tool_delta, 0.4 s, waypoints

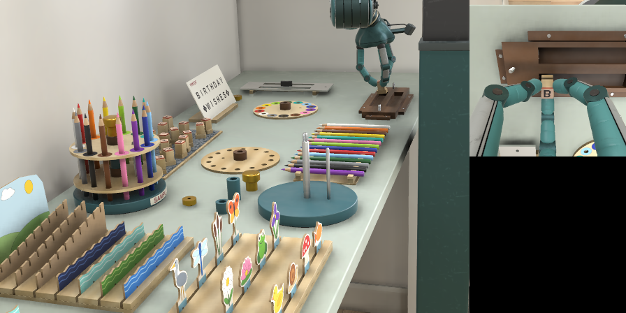R 349 464 1982, 13 99 -4, -75 7 -65, 17, tips 0 -18 152, 14 8 152, -13 8 152. Base. Camera 515, -2 31 95, 100 6 0

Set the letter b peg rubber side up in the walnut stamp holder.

R502499505499490501484t500508497i493493496m505497498 B500500500
